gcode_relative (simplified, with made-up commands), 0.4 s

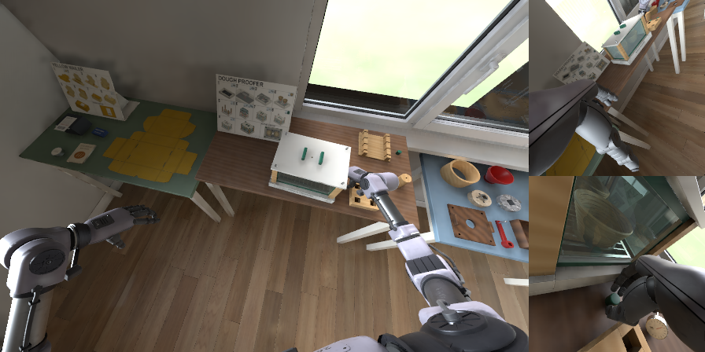R 459 -514 892, 0 0 -100, 99 16 0, 26, tips 15 26 124, 22 67 125, 5 67 125, -11 40 66, -27 38 59. L 435 339 1114, 0 0 -100, -50 87 0, 96, tips 15 12 123, 26 -105 124, 5 -106 125, -16 -106 122, -40 -102 103. Base. Head -17 63. Camera 220 -19 1703, 43 -13 -89, -30 -95 0

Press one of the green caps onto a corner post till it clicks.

T1 G91 G1 X0.0 Y-0.1 Z-0.5 A0.0 B0.0 C0.0 S11.4
T1 M100 (thumb) 0.0 2.6 0.0
T1 M100 (index) -1.5 -6.1 0.1
T1 M100 (middle) 0.0 -5.3 0.1
